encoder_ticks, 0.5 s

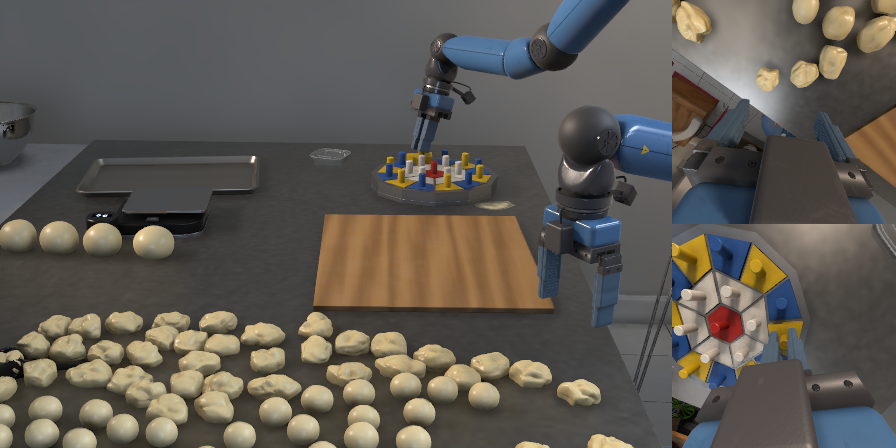R joints 82 35 53 17 -87 -86, 219 -761 69, 29 2 -96, 6 -100 -1, 14. L joints -4 27 79 0 -105 4, 590 178 122, 0 0 -100, 0 -100 0, 94. Torso joints 721. Base. Camera 1429 1078 644, -45 -83 -33, -88 47 0
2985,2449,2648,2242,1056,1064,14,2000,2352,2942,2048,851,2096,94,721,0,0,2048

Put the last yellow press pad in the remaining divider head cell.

2985,2455,2611,2243,1085,1055,7,2000,2352,2941,2048,851,2096,94,721,0,0,2048
